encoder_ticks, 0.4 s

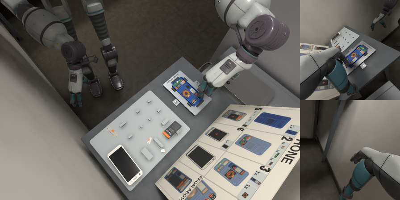R joints -12 12 -29 105 -38 -66 78, 337 -122 573, 1 1 -100, 82 -57 0, 119, tips 21 -14 152, 30 130 154, 6 130 154. L joints 37 46 -20 88 75 -82 -65, 656 390 885, 7 14 -99, -24 96 12, 53, tips 22 -8 153, 21 -108 155, 9 -55 93. Torso joints 549. Base. Camera 832 25 1482, -33 19 -93, 38 92 5
1916,2190,1718,3239,1620,1293,2933,119,21,-14,152,30,130,154,6,130,154,2471,2567,1822,3051,2898,1116,1303,53,22,-8,153,21,-108,155,9,-55,93,549,0,0,2048

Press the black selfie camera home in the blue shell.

1917,2190,1718,3240,1620,1293,2932,119,21,-14,152,30,130,154,6,130,155,2493,2562,1808,3025,2913,1093,1240,54,22,-8,153,22,-108,155,9,-55,93,549,0,0,2048
